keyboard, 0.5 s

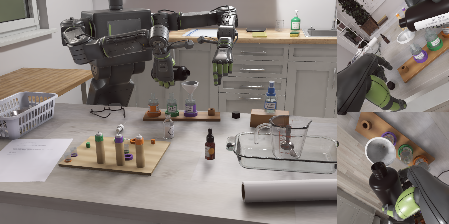R 5 351 1485, 17 31 94, -7 95 -30, 48, tips 16 16 124, 22 79 125, 4 80 126, -13 76 122, -28 72 109. L 183 397 1501, -5 98 -21, 24 21 95, 53, tips 15 0 124, 15 -93 125, 6 -43 74, -10 -40 66, -21 -40 59. Base. Camera 512, -1 32 95, 100 3 0

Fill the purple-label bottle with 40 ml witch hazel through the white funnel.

R> d1 r2 i3 j2 x14
